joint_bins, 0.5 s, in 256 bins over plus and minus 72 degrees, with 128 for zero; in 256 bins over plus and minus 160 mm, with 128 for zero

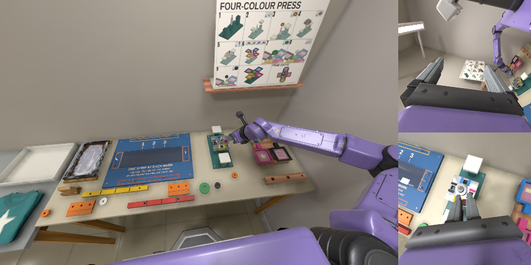R joints 100 70 65 117 57 47 15, 545 -236 990, 52 28 -81, 48 -88 0, 14. L joints 152 125 84 138 16 -74 80, 215 253 1434, 14 -97 20, 0 -20 -98, 94. Torso joints 825. Base. Head -8 49. Camera 127 -11 1539, 65 -10 -75, -15 -99 0

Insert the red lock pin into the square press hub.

123 126 126 125 123 122 134 0 128 128 128 128 128 128 128 255 128 128 128 128 128 128
